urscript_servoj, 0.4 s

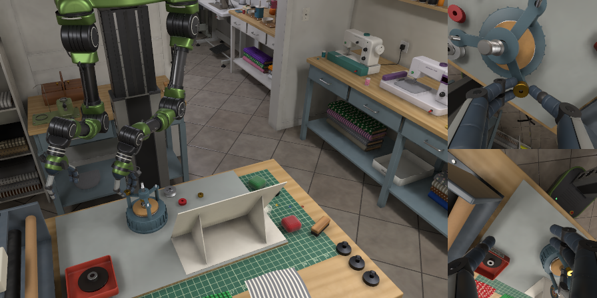R joints 25 0 122 -14 -85 -162, 441 -421 1071, -1 0 -100, -68 73 1, 90, tips 0 -54 146, 12 53 146, -12 53 147. L joints -45 20 83 8 -64 168, 478 -200 1002, 0 0 -100, 56 -83 0, 18, tips 0 18 146, 12 -17 147, -12 -17 147. Torso joints 779. Base. Camera 1696 -336 1971, -76 35 -55, 42 91 0
servoj([0.4404, -0.0058, 2.1363, -0.2446, -1.4787, -2.8194]) # right
rq_move(74) # right
set_thumb([0.000, -0.054, 0.146]) # right
set_index([0.012, 0.053, 0.146]) # right
set_middle([-0.012, 0.053, 0.147]) # right
servoj([-0.7886, 0.3534, 1.4525, 0.1397, -1.1184, 2.9377]) # left
rq_move(218) # left
set_thumb([0.000, 0.018, 0.146]) # left
set_index([0.012, -0.017, 0.147]) # left
set_middle([-0.012, -0.017, 0.147]) # left
set_torso([0.779])
set_base([0.000, 0.000, 0.0000])

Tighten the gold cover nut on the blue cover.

rq_move(73) # right
set_index([0.012, 0.052, 0.146]) # right
servoj([-0.7881, 0.3539, 1.4513, 0.1514, -1.1192, 2.9158]) # left
rq_move(253) # left
set_thumb([0.000, 0.009, 0.141]) # left
set_index([0.012, -0.008, 0.143]) # left
set_middle([-0.012, -0.007, 0.143]) # left
set_base([0.000, 0.000, -0.0002])
